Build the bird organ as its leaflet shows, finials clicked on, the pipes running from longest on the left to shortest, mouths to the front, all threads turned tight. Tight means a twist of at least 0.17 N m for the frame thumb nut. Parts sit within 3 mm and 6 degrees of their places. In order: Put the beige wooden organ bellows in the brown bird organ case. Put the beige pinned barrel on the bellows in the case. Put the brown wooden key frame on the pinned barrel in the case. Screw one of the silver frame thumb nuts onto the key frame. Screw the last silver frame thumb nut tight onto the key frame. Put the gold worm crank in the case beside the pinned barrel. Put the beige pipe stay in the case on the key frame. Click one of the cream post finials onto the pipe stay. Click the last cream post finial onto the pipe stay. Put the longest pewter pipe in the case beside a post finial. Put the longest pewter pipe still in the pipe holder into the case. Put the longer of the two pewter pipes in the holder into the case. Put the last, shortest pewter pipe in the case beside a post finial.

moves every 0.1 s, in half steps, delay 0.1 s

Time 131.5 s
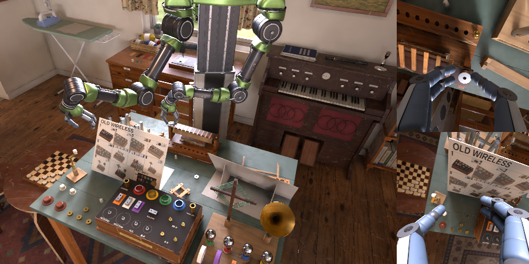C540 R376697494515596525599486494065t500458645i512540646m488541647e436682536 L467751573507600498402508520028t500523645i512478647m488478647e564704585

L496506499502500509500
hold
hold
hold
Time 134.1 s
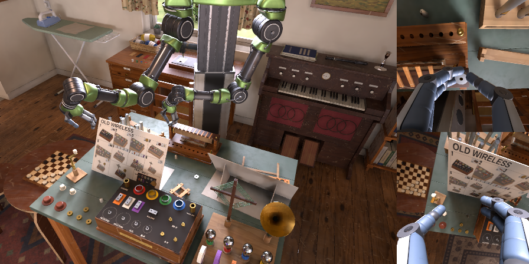C540 R376697494515596525599486494065t500458645i512540646m488541647e436682536 L466752574503600499415503552009t500514643i512494643m488483647e564704584

Lt500481491i500508496m500519492
Lt500501500i500501500m500501500
Lt500502500i500499500m500499500
L500502498t500502500i500498500m500498500
Lt500502500i500497500m500497500
Lt500505500i500490501m500496500
Lt500506501i500487502
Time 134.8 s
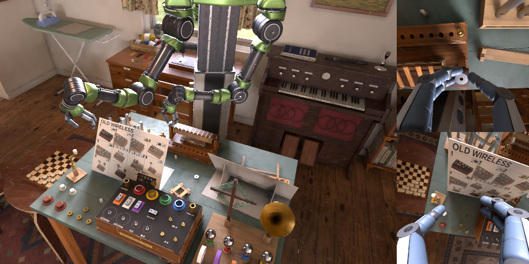C540 R376697494515596525599486494065t500458645i512540646m488541647e436682536 L466752573502600499415502552016t500518644i512491644m488479647e564704584

Lt500504501m500499499
Lt500502501
Li500498501
L502500500500494500500i500499501
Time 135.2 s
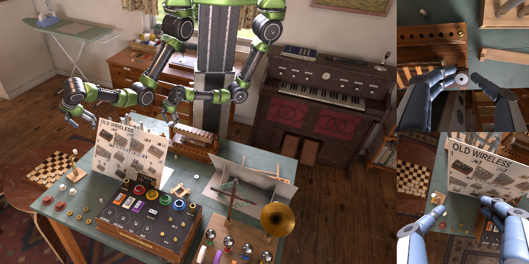C540 R376697494515596525599486494065t500458645i512540646m488541647e436682536 L466752574502600499415502552028t500523645i512479646m488477646e564704584

L503498503500482500500
L505500505500462500500
L503504503500440500500
L502506500500432500500
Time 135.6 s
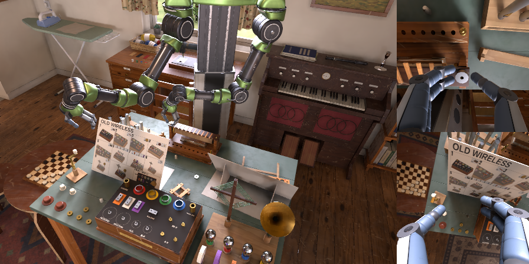C540 R376697494515596525599486494065t500458645i512540646m488541647e436682536 L467751574503600499408503540029t500523645i512478646m488477646e566705585

L500504498500440502500
L498502500500460502500
hold
L499502498
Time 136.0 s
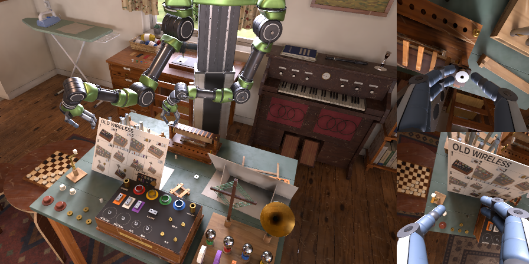C540 R376697494515596525599486494065t500458645i512540646m488541647e436682536 L467752574502600500400502509029t500523645i512478646m488477646e568705587

hold
hold
hold
L502504500t500497500i500504500m500503500
Lt500490500i500510500m500510500
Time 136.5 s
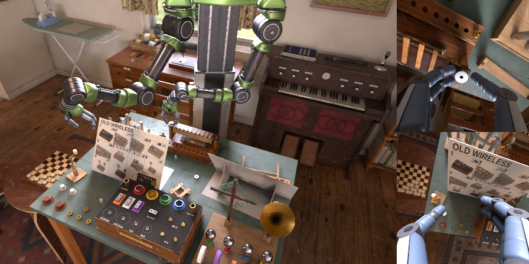C540 R376697494515596525599486494065t500458645i512540646m488541647e436682536 L467752574502600500400502508029t500523645i512478646m488478646e568705587

Lt500491497i500507498m500507498
Lt500499500i500502500m500501500
Lt500494498i500504499m500504499
Lt500479491i500516494m500516494
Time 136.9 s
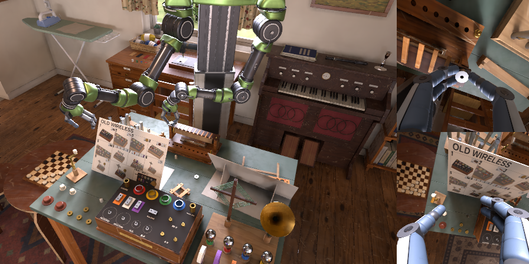C540 R376697494515596525599486494065t500458645i512540646m488541647e436682536 L467752574502600500400502508018t500518645i512484646m488483646e568705587

Lt500467480i500526487m500527487
Lt500464476i500528485m500529485
L502500499500508498500t500465477
L502500499500520500500
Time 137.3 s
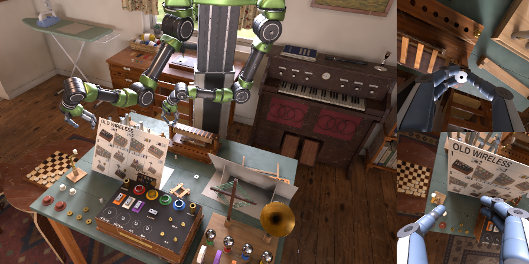C540 R376697494515596525599486494065t500458645i512540646m488541647e436682536 L467752574502600500400502508012t500515643i512487645m488485645e568705587

L502500499500538500500t500466479
L502500499500550500500
L502500499500548500500
L502500499500538500500
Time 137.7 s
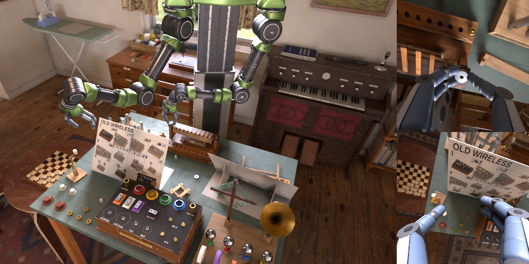C540 R376697494515596525599486494065t500458645i512540646m488541647e436682536 L467752574503600499405503532012t500515643i512487645m488485645e566705586

hold
L502500499500512500500
hold
hold
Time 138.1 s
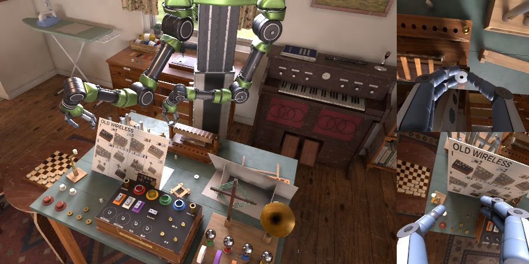C540 R376697494515596525599486494065t500458645i512540646m488541647e436682536 L467752575503600499408503540012t500515643i512487645m488485645e566705585

hold
L502500499500512502500
L504500499500524502500
L504500499500544500500
L504500499500556500500
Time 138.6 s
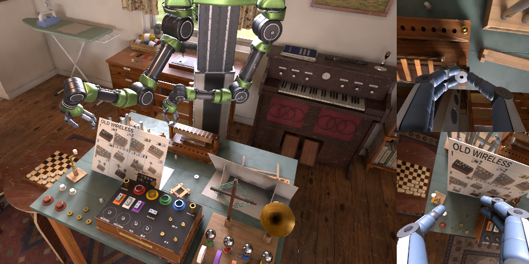C540 R376697494515596525599486494065t500458645i512540646m488541647e436682536 L467752575502600498411503545012t500515643i512487645m488486645e566704585

L502500499502554500500
L503500497502542500500
L503500497502526500500
L503500497500514500500
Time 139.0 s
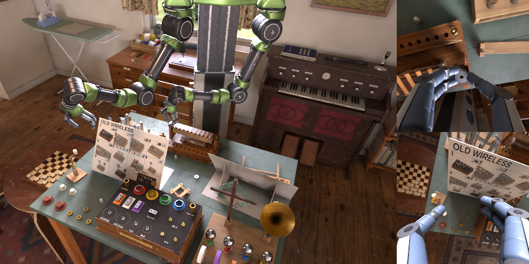C540 R376697494515596525599486494065t500458645i512540646m488541647e436682536 L467752575502600498426502568012t500515643i512487645m488486645e563704584

hold
hold
L503500497500512500500
L503500497500522500500
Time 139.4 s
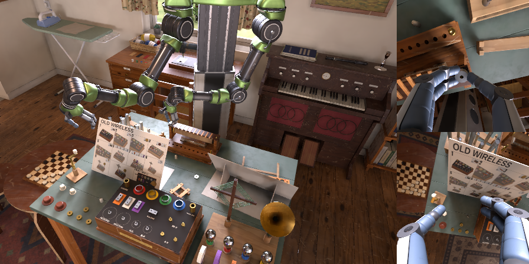C540 R376697494515596525599486494065t500458645i512540646m488541647e436682536 L467752575502600498430503571012t500515644i512487645m488486645e562703583

L503500497500536500500
L503500497500544500500
L503500497500544500500
L503500497500536500500i500529484
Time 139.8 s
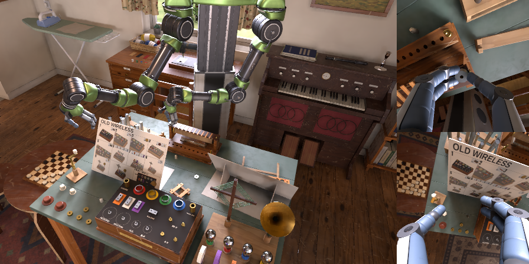C540 R376697494515596525599486494065t500458645i512540646m488541647e436682536 L467752575501600498444503583012t500515644i512486646m488486645e559702582

hold
hold
hold
hold
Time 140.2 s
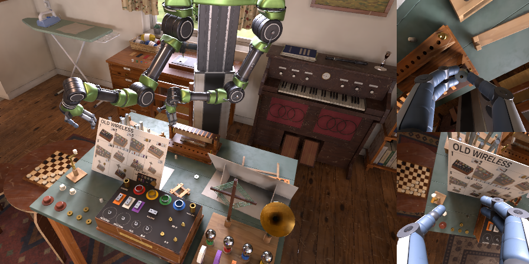C540 R376697494515596525599486494065t500458645i512540646m488541647e436682536 L467752575501600498453503588012t500515644i512486646m488486645e558702582

Lt500481491i500516493m500514494
Lt500501500i500501500m500501500
Lt500501500i500499500m500499500
Lt500502500i500498500m500497500
Lt500502500i500497500m500496500
Lt500504500i500493500m500493500
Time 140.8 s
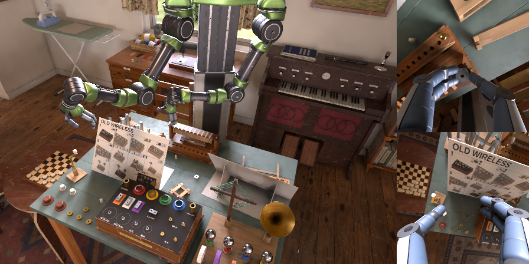C540 R376697494515596525599486494065t500458645i512540646m488541647e436682536 L468752575501600497454503589018t500519644i512484646m488484646e558702582

Lt500506500m500493500
Lt500506501m500495501
Lt500502501i500497500m500497501
hold
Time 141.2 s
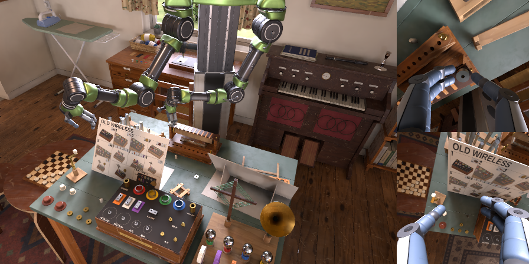C540 R376697494515596525599486494065t500458645i512540646m488541647e436682536 L467752575501600497455503589032t500526645i512477646m488477646e558702582

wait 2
L500490498500502502500m500499500
L503466497497504503500m500498500
L510448484483516510500t500501500m500499500
L523440462464534522500
